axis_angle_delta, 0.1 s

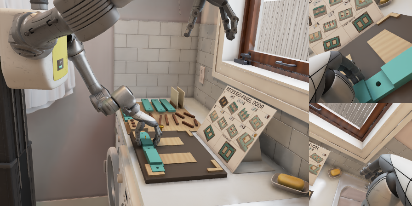R 626 -317 527, 0 0 -100, 99 -11 0, 104, tips 9 -10 133, 25 112 135, 7 113 135, -11 113 131. L 480 -6 43, 1 -4 -100, -99 -14 0, 52, tips 13 -17 134, 24 -85 136, 6 -84 135, -11 -85 131. Base. Camera 423 -1147 560, 7 96 -28, 100 -6 5

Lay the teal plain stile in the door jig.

right position: 0.0 0.0 0.0; rotation: -1.00 0.06 -0.01 0.1
left position: 0.0 0.2 0.0; gripper: 5.1; thumb: 0.0 0.0 0.0; index: 0.0 0.0 0.0; middle: 0.0 0.0 0.0; ring: 0.0 0.0 0.0
base: 0.0 0.0 0.0
